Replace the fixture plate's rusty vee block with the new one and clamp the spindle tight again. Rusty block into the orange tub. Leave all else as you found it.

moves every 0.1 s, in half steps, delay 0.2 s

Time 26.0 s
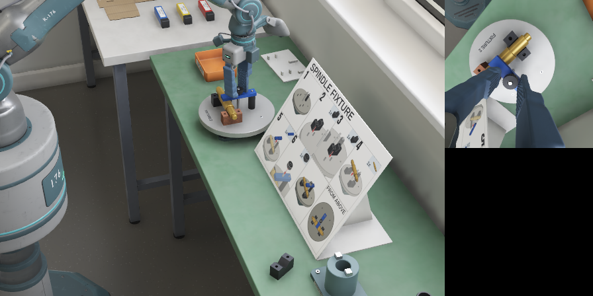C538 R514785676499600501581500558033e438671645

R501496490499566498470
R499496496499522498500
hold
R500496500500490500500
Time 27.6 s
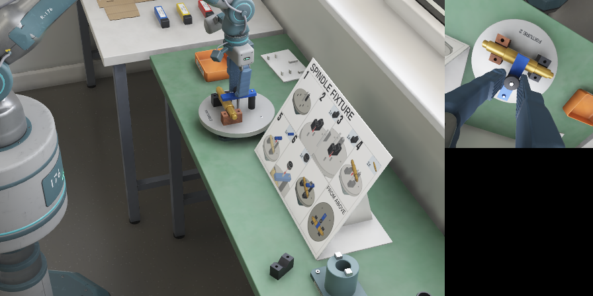C538 R509785676501600500436500577025e435667645

R493496490499384502500
R495496488499384502500
R497496489500384500500
R500496487500382500500
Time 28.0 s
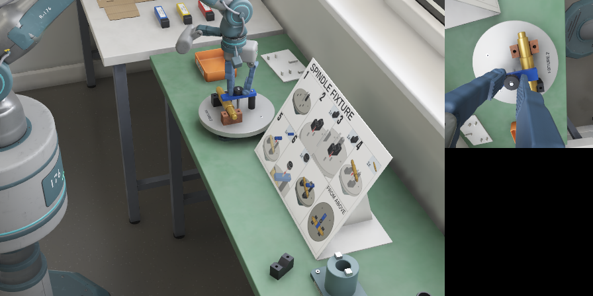C538 R508785673500600500400500499024e435666643

R503496490500382500500
R505496491498384499500
R506496493498384499500
R507496496501392498500
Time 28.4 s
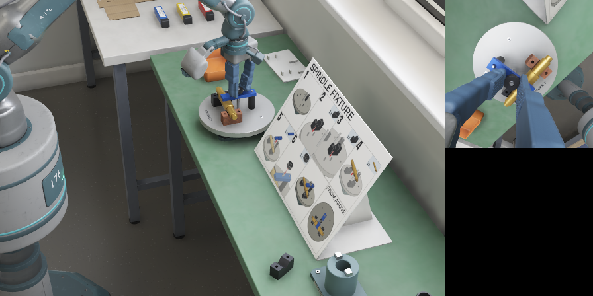C538 R510785671500600500438500422024e435667642

R503496497501432498500
hold
hold
R496496501500500500500
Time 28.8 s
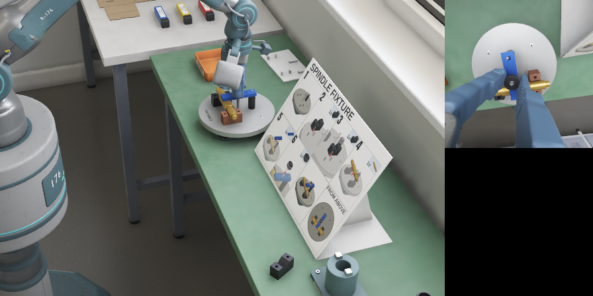C538 R511785670500600500486500401024e436667642

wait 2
R495496496500500500510
R495498496500508500508
R488498497500550500500
R487496500500594500500
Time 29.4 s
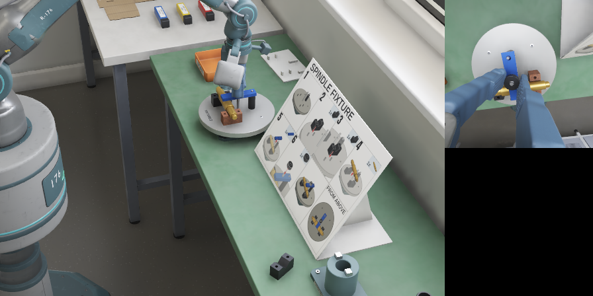C538 R511785670500600500486500401024e436667642

R486496506500614500500
R487498509500618500500
R490498512500618500500
R492498512500616500500
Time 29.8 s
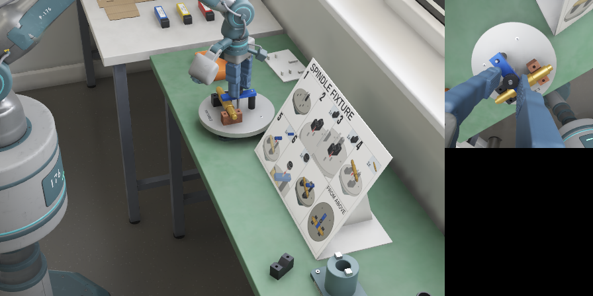C538 R509785671500600500433500425033e435666642

R496498513500616500500
R499498512500616500500
R503496511502616501500
R505496512502616499500
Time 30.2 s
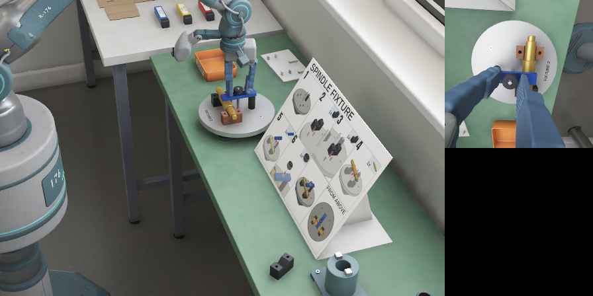C538 R508785674500600499400500505033e434666644

R508496509501616498500
R510496507500616500500
R512496503500616500500
R513498500500616500500
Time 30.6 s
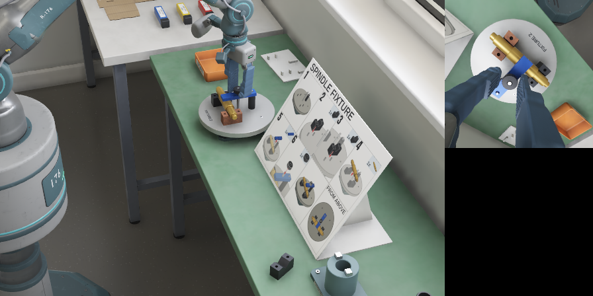C538 R509785677500600500450500587033e436668646

R513498498501616498500
R512498495501616498500
R511496491499616498500
R508496488499616498500
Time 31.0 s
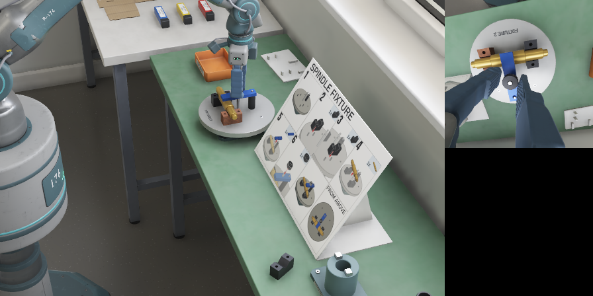C538 R513785677499600500536500593033e438671645

R504498487501614498500
R502496486500614500500
R500496485498616499500
R498498485498608499467
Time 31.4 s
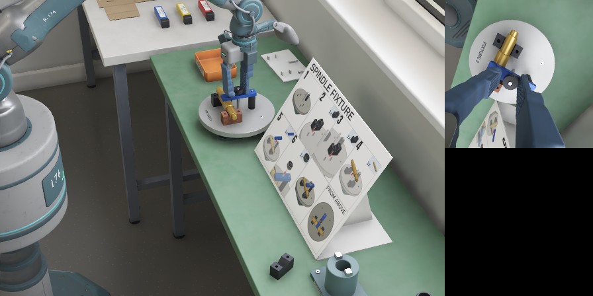C538 R515785674500600501595500531033e438671644

R497498489498566499500
R497496495500522500500
hold
R501496498501500498500
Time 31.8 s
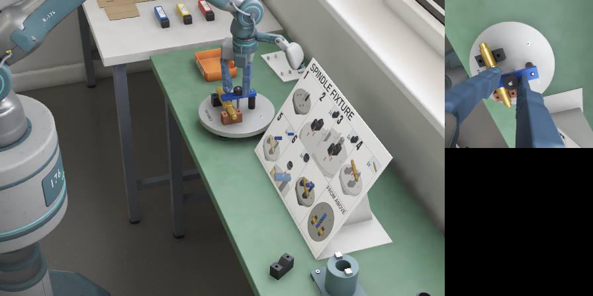C538 R515785672500600500595500469027e438671643

hold
R500496500500492500500
R499496504500450500500
R497496510500406500500
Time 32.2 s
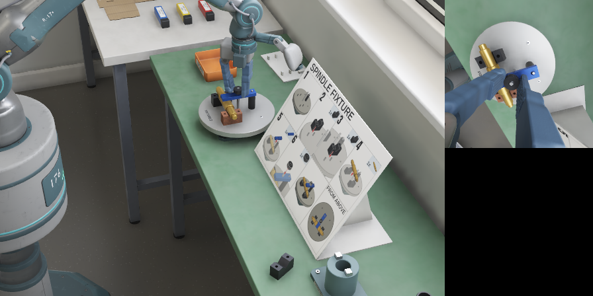C538 R514785672500600500595500469025e438670643

R495496511502386501500
R493496510502384501500
R491496510502384501500
R489496509502384501500
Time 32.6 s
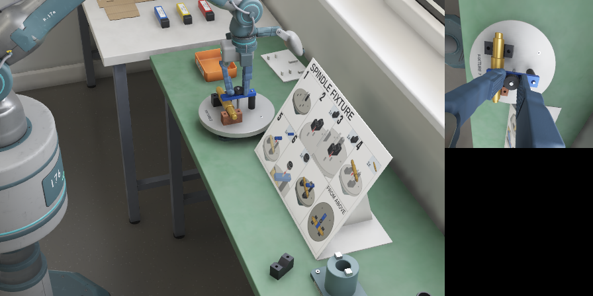C538 R514785674500600499596500527025e438671644

R486496506501384502500
R484496504501384502500
R485496500501384502500
R484496497501384502500
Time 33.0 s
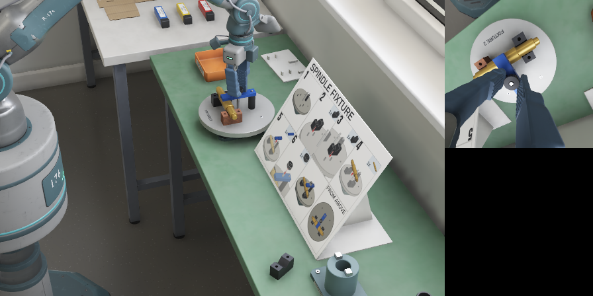C538 R512785676501600500529500596025e436669645

R485496495501384502500
R486496492499384502500
R488496490499384502500
R491496489499384502500
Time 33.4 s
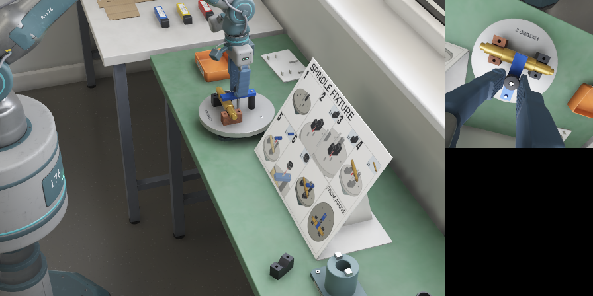C538 R510785676501600500454500589025e435668645

R493496488499384502500
R496496486499384502500
R498496487499384502500
R501496488499384502500
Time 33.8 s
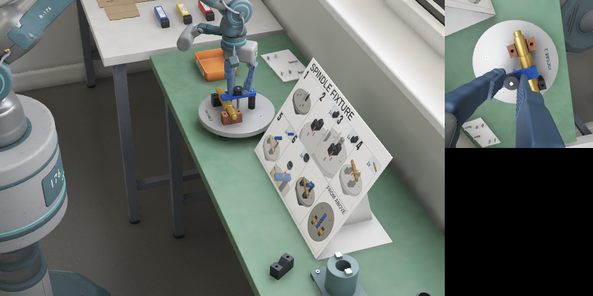C538 R508785674501600501402501520025e435666644

R503496488498384499500
R505496489498384499500
R509496492500384500500
R508496494501392498500
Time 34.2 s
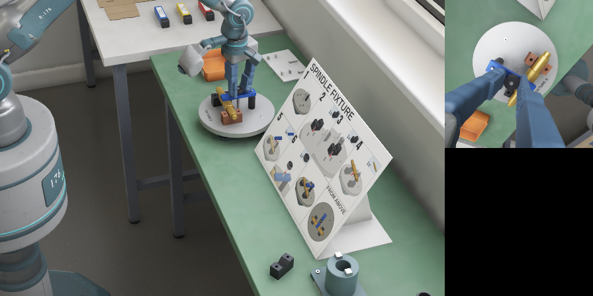C538 R509785671500600501430500429025e435667642

R505496497499434498500
R500496500499478498500
R498496499501496498500
hold
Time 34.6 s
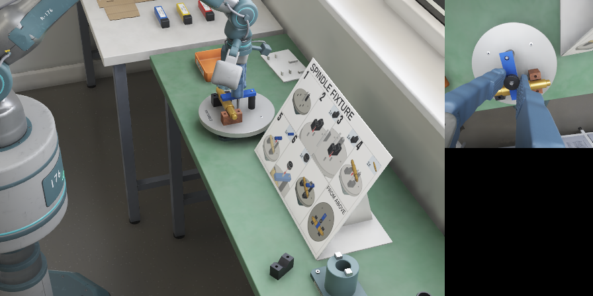C538 R511785670500600500485500401025e436667642

hold
R497496497500502500510
R495498496500510500508
R490498497500550500500
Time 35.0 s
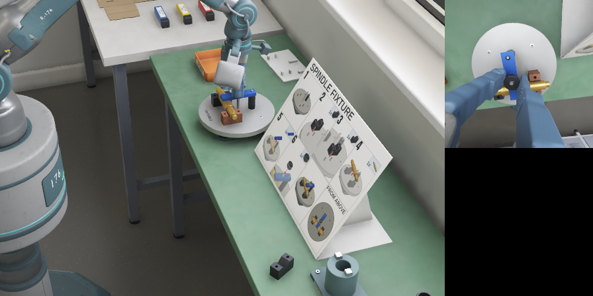C538 R511785670500600500486500401025e436667642

R487498500500594500500
R486496506500614500500
R487496509500616500500
R490498512498618499500
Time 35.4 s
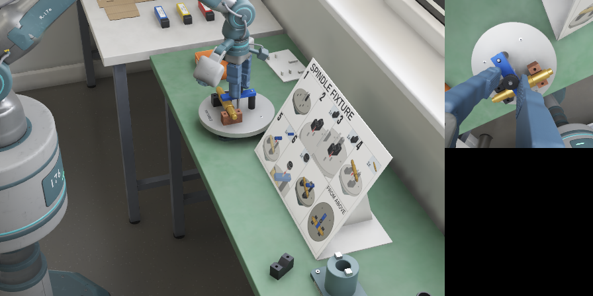C538 R509785671500600500433500426033e435666642

R492498512500618500500
R496498513500616500500
R499496512500616500500
R502498513500616500500
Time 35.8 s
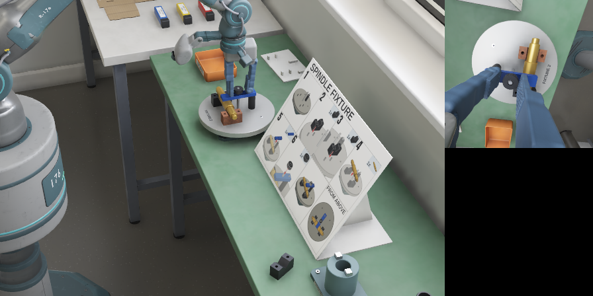C538 R508785674500600500400500506033e434666644

R505496510500616500500
R508496509502618499500
R510496507501618498500
R512498503500616500500
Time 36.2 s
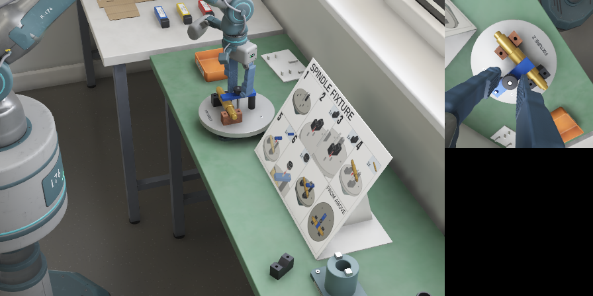C538 R509785676500600500442500582033e435668645

R513498500500616500500
R514496496501616498500
R512496493501616498500
R509498490499616498500
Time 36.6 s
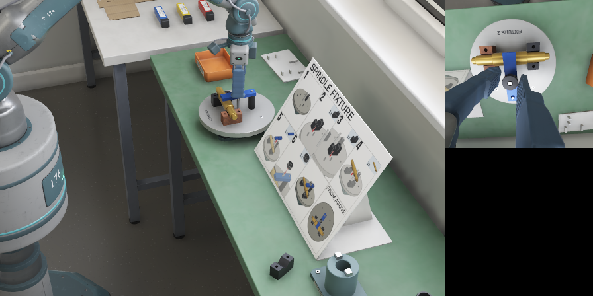C538 R512785677499600500527500596033e437670646

R507498490499616498497
R506496487499618498500
R502496486500610500467
R500498492500566500500
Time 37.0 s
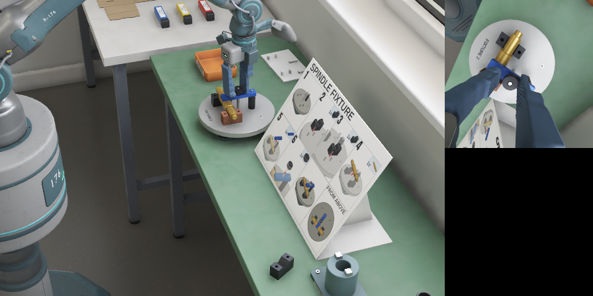C538 R514785675500600500587500549031e438671645

R501496498499522498500
hold
R500496500500490500500
R496496505500448500500
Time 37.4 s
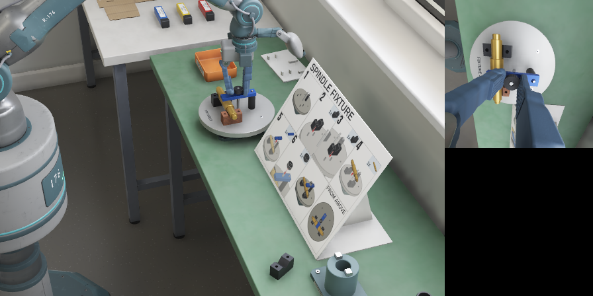C538 R514785674500600500600500509025e438671644

R493496508500404500500
R491496510502384501500
R489496509502384501500
R486496506502384501500
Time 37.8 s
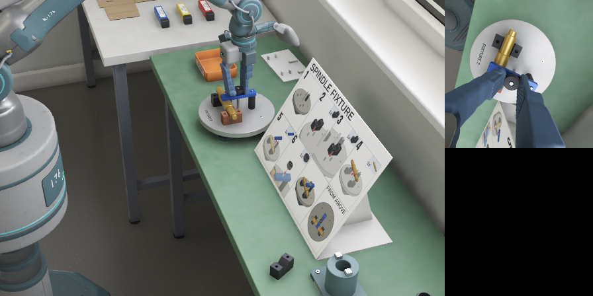C538 R514785675500600499583500555025e438671645

R486496504501384502500
R485496500501384502500
R484496497501384502500
R485496495501384502500
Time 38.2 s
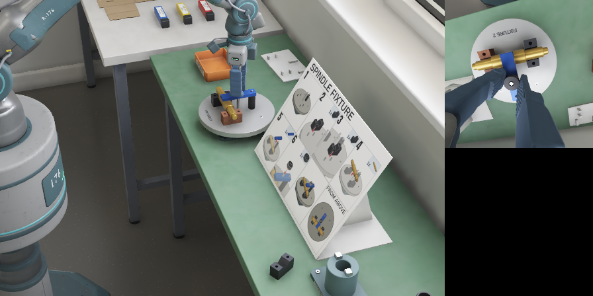C538 R512785676501600500510500600025e437669645

R488496492501384502500
R488496490499382502500
R491496489499382502500
R493496488499384502500
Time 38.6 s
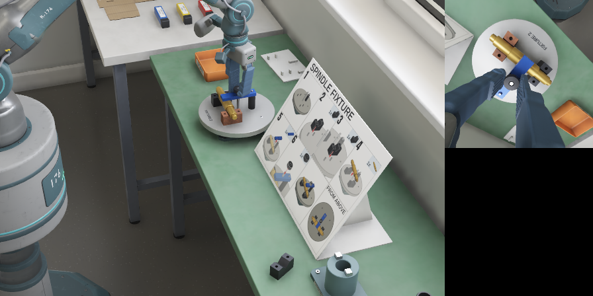C538 R509785676501600500428500570025e435667645

R496496486499384502500
R498496487499384502500
R501496488499384502500
R503496488500382500500
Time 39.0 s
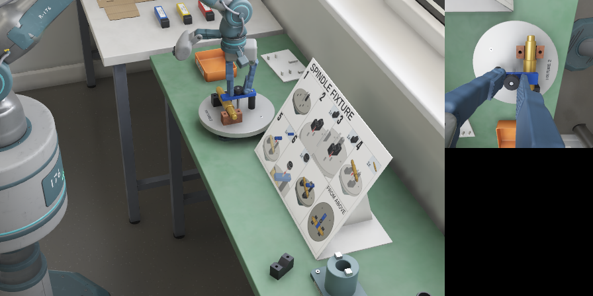C538 R508785673500600501401501488025e435666643

R505496489498382499500
R509496492498384499500
R508496494501392498500
R505496497501432498500
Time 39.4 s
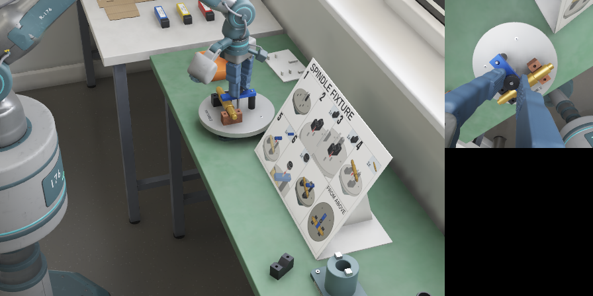C538 R510785671499600501447500415025e435666642

hold
hold
hold
R497496497501500498510
